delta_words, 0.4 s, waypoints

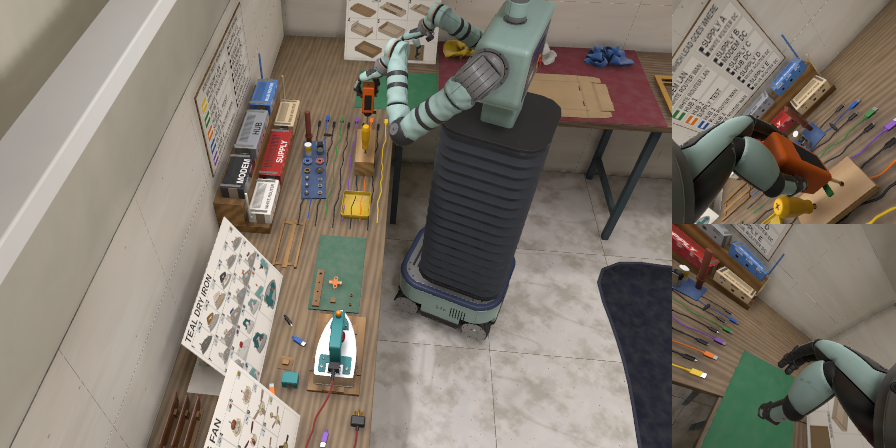R 262 1216 1989, 0 100 0, -89 0 45, 52, tips 12 7 105, 20 71 106, 5 71 105. L 94 1220 1738, 1 100 0, 100 -1 -6, 36, tips 12 -11 104, 20 -59 105, 6 -60 105. Base. Camera 1487, -1 74 67, 100 1 0

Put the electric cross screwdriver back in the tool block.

R right 0 close 1t499499500i500500500m500500500 L left 2 down 19 near 2 tipaway 0 close 15t502472494i498513497m499514495 B500500500
